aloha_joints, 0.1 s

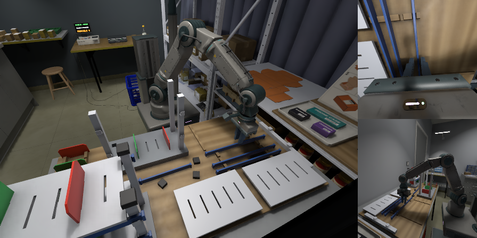R joints -33 26 -16 98 8 57 111, 535 182 887, 0 0 -100, -99 11 0, 18. Torso joints 391. Base. Camera 881 -272 1420, -70 33 -63, 44 90 -1
[-0.573, 0.450, -0.272, 1.712, 0.142, 1.003, 1.929, 0.16, 0.391, 0.000, 0.000, 0.000]

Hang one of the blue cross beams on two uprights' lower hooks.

[-0.575, 0.456, -0.272, 1.734, 0.142, 0.966, 1.928, 0.16, 0.391, 0.000, 0.000, 0.000]
